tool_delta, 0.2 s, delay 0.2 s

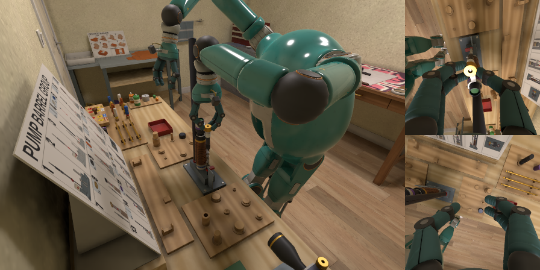R -149 283 815, -18 96 -20, -75 0 66, 45, tips 0 -32 145, 12 30 147, -12 30 147. L 9 355 612, -1 100 1, -96 -1 -27, 14, tips 0 14 144, 12 -19 146, -12 -15 145. Base. Camera 617, -1 54 84, 100 1 0

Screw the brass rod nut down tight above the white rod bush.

R500500500500500500501t500500500i500501500m500501500 L500499500500500592486t500476488i500522491m500517493 B500500500
